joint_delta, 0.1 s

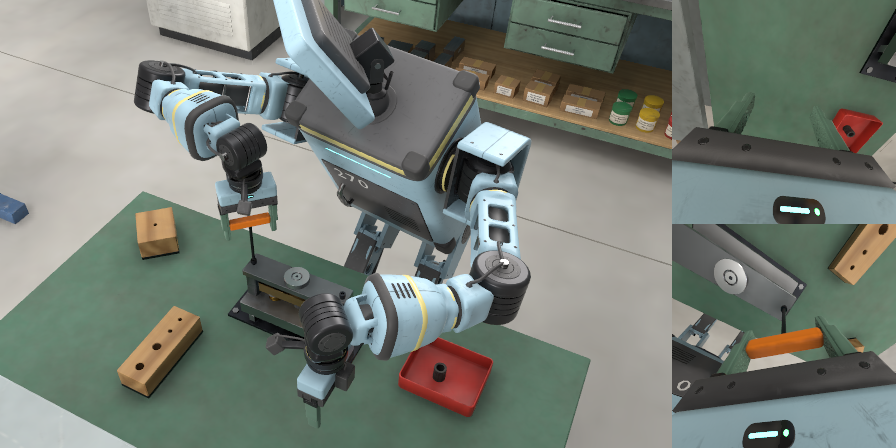R joints 142 28 -91 110 113 -93 27, 418 -87 244, 0 -1 -100, 81 -58 1, 83. L joints 126 34 -88 71 -86 98 -43, 615 256 185, 0 0 -100, -99 -17 0, 78. Torso joints 394. Base. Camera 1128 655 1212, -58 -43 -69, -60 80 0

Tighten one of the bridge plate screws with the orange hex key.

R472499531498484473244490 L499500500500500500500500 B500500500
